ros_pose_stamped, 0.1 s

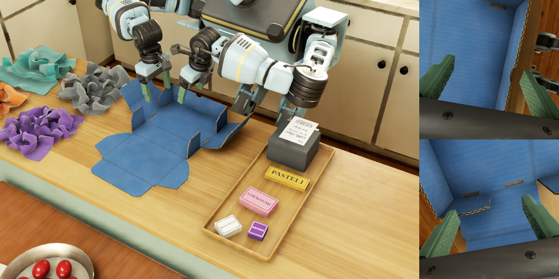R 474 -110 76, -3 6 -100, 100 -1 -3, 81. L 442 3 99, 0 -30 -95, -100 1 0, 86. Base. Camera 1414 816 987, -60 -46 -65, -60 80 -1
right_pose: {position: {x: 0.4739, y: -0.1101, z: 0.0758}, orientation: {x: -0.712, y: -0.701, z: -0.011, w: 0.034}}
right_gripper: {position: 0.0815}
left_pose: {position: {x: 0.4415, y: 0.0026, z: 0.0992}, orientation: {x: 0.694, y: -0.704, z: 0.108, w: 0.107}}
left_gripper: {position: 0.0858}
base: {forward: 0.0000, left: 0.0000, turn_left: 0.000}

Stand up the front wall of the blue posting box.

right_pose: {position: {x: 0.4775, y: -0.1112, z: 0.0682}, orientation: {x: -0.712, y: -0.701, z: -0.018, w: 0.023}}
right_gripper: {position: 0.0804}
left_pose: {position: {x: 0.4128, y: 0.0037, z: 0.0802}, orientation: {x: 0.693, y: -0.704, z: 0.107, w: 0.108}}
base: {forward: 0.0001, left: 0.0000, turn_left: 0.000}
